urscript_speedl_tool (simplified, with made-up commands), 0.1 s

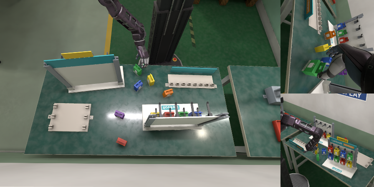R 38 804 513, -28 93 -26, 69 0 -72, 64, tips 13 1 104, 18 78 105, 3 78 105, -10 78 102, -23 79 90. Base. Camera 920, 4 94 34, 100 -4 0

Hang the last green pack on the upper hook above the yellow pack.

speedl(in_tool([0.005, -0.002, 0.136, 0.00, 0.00, 0.00]), a=5)
rq_move(51)
set_thumb([0.000, 0.000, 0.000])
set_index([0.000, 0.000, 0.000])
set_middle([0.000, 0.000, 0.000])
set_ring([0.000, 0.000, 0.000])
set_little([0.000, 0.000, 0.000])
set_base([0.000, 0.000, 0.00])
